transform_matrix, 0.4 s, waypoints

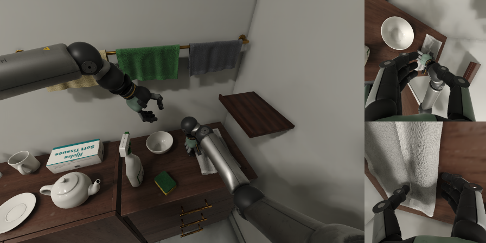R 639 -173 35, 16 -28 -95, -11 95 -30, 69, tips 0 -44 145, 23 43 147, 0 42 147, -23 43 147. L 640 29 320, 30 -47 -83, 32 -77 55, 30, tips 0 24 145, 23 -23 147, 0 -23 147, -23 -23 147. Base. Head -8 42. Camera 139 -11 706, 73 -10 -67, -14 -99 0
right matrix: -0.981 -0.114 0.156 0.639 -0.154 0.947 -0.281 -0.173 -0.116 -0.300 -0.947 0.035; gripper: 0.069; thumb: 0.000 -0.044 0.145; index: 0.023 0.043 0.147; middle: 0.000 0.042 0.147; ring: -0.023 0.043 0.147
left matrix: 0.901 0.317 0.298 0.640 0.428 -0.770 -0.474 0.029 0.079 0.554 -0.829 0.320; gripper: 0.030; thumb: 0.000 0.024 0.145; index: 0.023 -0.023 0.147; middle: 0.000 -0.023 0.147; ring: -0.023 -0.023 0.147
base: 0.000 0.000 0.000
head: -0.140 0.732

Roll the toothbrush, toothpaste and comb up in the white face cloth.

right matrix: -0.982 -0.116 0.150 0.639 -0.145 0.968 -0.205 -0.173 -0.121 -0.223 -0.967 0.031; gripper: 0.059; thumb: 0.000 -0.039 0.145; index: 0.023 0.038 0.147; middle: 0.000 0.037 0.147; ring: -0.023 0.038 0.147
left matrix: 0.900 0.317 0.298 0.639 0.428 -0.770 -0.474 0.029 0.079 0.554 -0.829 0.320; thumb: 0.000 0.025 0.145; middle: 0.000 -0.024 0.147; ring: -0.023 -0.024 0.146
